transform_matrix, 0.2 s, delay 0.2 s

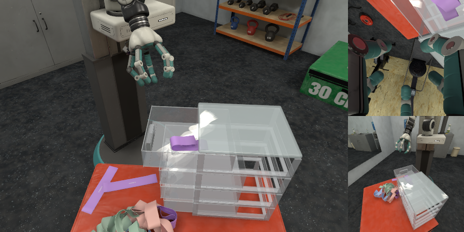R 489 -184 1076, 59 -17 -79, 62 71 32, 78, tips 0 -47 146, 45 -14 147, 28 38 146, -27 38 146, -45 -15 146. Camera 989 -579 1464, -55 52 -65, 69 73 0
matrix: -0.511 0.624 0.590 0.489 0.681 0.714 -0.165 -0.184 -0.524 0.318 -0.790 1.076; gripper: 0.078; thumb: 0.000 -0.047 0.146; index: 0.045 -0.014 0.147; middle: 0.028 0.038 0.146; ring: -0.027 0.038 0.146; little: -0.045 -0.015 0.146

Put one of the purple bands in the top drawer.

matrix: -0.048 0.807 0.589 0.459 0.972 0.173 -0.158 -0.261 -0.230 0.565 -0.793 1.020; index: 0.045 -0.015 0.147; middle: 0.028 0.038 0.147; ring: -0.028 0.039 0.146
